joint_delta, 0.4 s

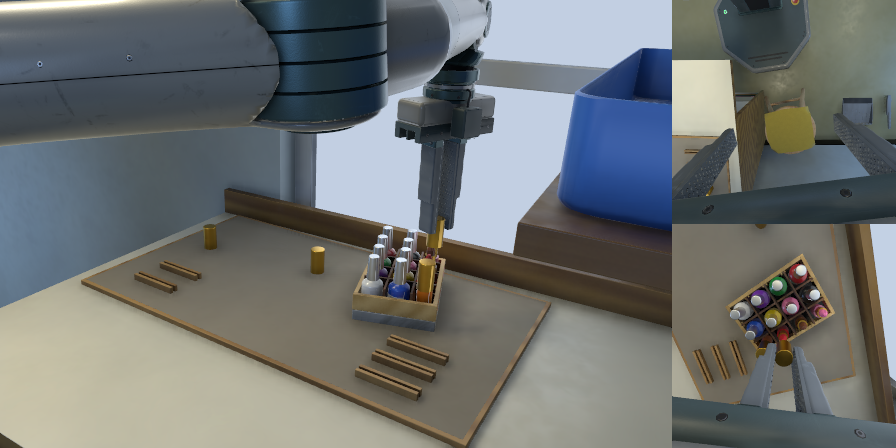R joints 103 66 -100 66 -86 93 -57, 613 -652 146, 0 -1 -100, 84 -55 1, 21. L joints 116 26 -73 128 -54 96 -73, 354 72 325, 0 0 -100, 0 100 0, 128. Torso joints 612. Base. Camera -109 -792 419, 87 34 -36, 38 -92 3

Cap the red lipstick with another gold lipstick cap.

R489497501500505493548479 B500500500
